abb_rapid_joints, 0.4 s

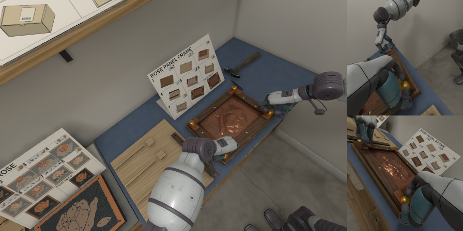R joints 13 48 -25 119 41 -56 5, 529 -221 846, 5 3 -100, 83 55 6, 14, tips 24 34 133, 26 82 135, 9 54 92. L joints 56 53 -75 110 88 -49 -47, 487 105 845, -1 -5 -100, 1 100 -5, 15, tips 25 -33 134, 26 -82 135, 9 -55 91. Torso joints 557. Base. Camera 341 328 1607, 52 -15 -84, -52 -84 -16
T_ROB_R: MoveAbsJ [13.2,48.0,-24.6,119.1,41.4,-55.9,4.9], vmax, fine, tool0;
T_ROB_R: g_MoveTo 13.9;
T_ROB_R: Set_thumb [23.9,33.7,133.0];
T_ROB_R: Set_index [25.8,81.9,134.6];
T_ROB_R: Set_middle [8.9,54.0,92.0];
T_ROB_L: MoveAbsJ [56.1,53.3,-75.2,110.4,87.7,-48.6,-47.1], vmax, fine, tool0;
T_ROB_L: g_MoveTo 14.7;
T_ROB_L: Set_thumb [24.9,-33.4,133.6];
T_ROB_L: Set_index [26.2,-82.4,135.1];
T_ROB_L: Set_middle [8.9,-54.6,90.7];
Set_torso [557.0];
Set_base [0.0,0.0,0.0];

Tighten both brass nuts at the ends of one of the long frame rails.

T_ROB_R: MoveAbsJ [13.1,48.1,-24.5,118.9,42.0,-55.5,4.7], vmax, fine, tool0;
T_ROB_R: g_MoveTo 8.6;
T_ROB_R: Set_thumb [23.9,38.2,133.0];
T_ROB_R: Set_index [25.8,78.5,135.6];
T_ROB_R: Set_middle [8.9,54.1,92.2];
T_ROB_L: MoveAbsJ [56.0,53.4,-75.2,110.6,87.5,-48.2,-47.3], vmax, fine, tool0;
T_ROB_L: g_MoveTo 8.2;
T_ROB_L: Set_thumb [24.0,-38.2,133.1];
T_ROB_L: Set_index [26.3,-77.8,135.1];
T_ROB_L: Set_middle [8.9,-54.4,92.5];
Set_base [0.1,0.1,0.0];
